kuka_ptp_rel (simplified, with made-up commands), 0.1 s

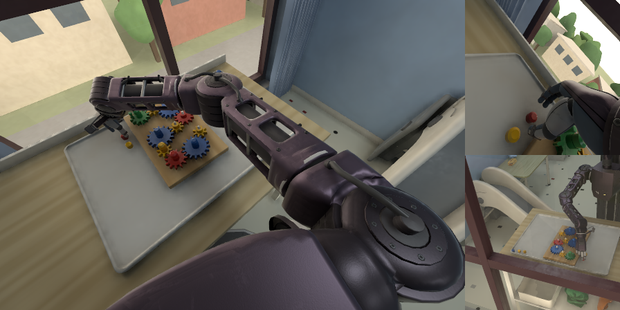R joints 81 -3 -90 59 62 -54 35, 593 162 45, -1 0 -100, 82 57 -1, 42, tips 12 12 105, 20 67 106, 6 66 106, -8 34 55, -18 33 49. Torso joints 545. Base. Camera 113 -28 491, 47 -21 -86, -41 -91 0

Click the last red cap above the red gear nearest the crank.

PTP_REL {A1 -0.54, A2 -0.11, A3 -0.05, A4 -0.50, A5 0.14, A6 0.64, A7 -0.96}
GRIP(35.3)
SET_thumb({thumb_x -0.2, thumb_y 6.1, thumb_z -0.2})
SET_index({index_x 0.2, index_y -5.4, index_z 0.0})
SET_middle({middle_x 0.0, middle_y -6.1, middle_z 0.0})
